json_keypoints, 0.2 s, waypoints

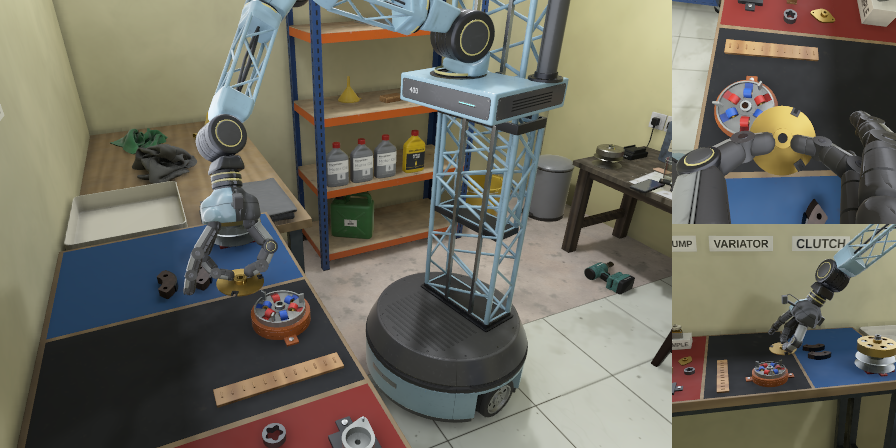R 880 239 85, 19 51 -84, 97 -24 8, 18, tips 0 -23 158, 30 95 176, 0 18 160, -30 95 176. Camera 1139 996 616, -48 -74 -47, -83 55 -2
{"arm": {"points": [856.6, 178.7, 185.5, 861.3, 244.0, 83.1, 897.8, 235.0, 86.1], "thumb": [0.0, -23.0, 158.4], "index": [30.3, 94.9, 176.0], "middle": [0.0, 18.0, 160.4], "ring": [-30.3, 94.9, 176.1]}}

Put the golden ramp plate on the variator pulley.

{"arm": {"points": [823.8, 186.2, 185.5, 839.8, 248.5, 83.6, 861.3, 241.4, 85.2], "thumb": [0.0, -16.0, 155.3], "index": [30.3, 95.1, 175.6], "middle": [0.0, 7.1, 155.4], "ring": [-30.3, 95.1, 175.9]}}
